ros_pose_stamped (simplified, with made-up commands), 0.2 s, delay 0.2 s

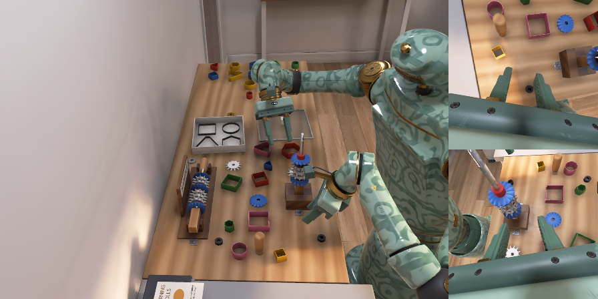R 480 -141 189, 0 69 -73, 100 1 0, 48. L 485 119 136, 38 -31 -87, -61 -79 1, 38. Base. Camera 818 816 937, -13 -78 -61, -97 22 -6
right_pose: {position: {x: 0.4803, y: -0.1407, z: 0.1894}, orientation: {x: -0.654, y: -0.660, z: -0.261, w: 0.262}}
right_gripper: {position: 0.0477}
left_pose: {position: {x: 0.4849, y: 0.1190, z: 0.1364}, orientation: {x: 0.916, y: -0.313, z: 0.235, w: 0.088}}
left_gripper: {position: 0.0376}
base: {forward: 0.0000, left: 0.0000, turn_left: 0.000}

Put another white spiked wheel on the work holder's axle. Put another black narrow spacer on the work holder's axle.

right_pose: {position: {x: 0.5361, y: -0.2068, z: 0.1416}, orientation: {x: -0.709, y: -0.621, z: -0.253, w: 0.218}}
left_pose: {position: {x: 0.4413, y: 0.1016, z: 0.0622}, orientation: {x: 0.954, y: -0.238, z: 0.178, w: 0.047}}
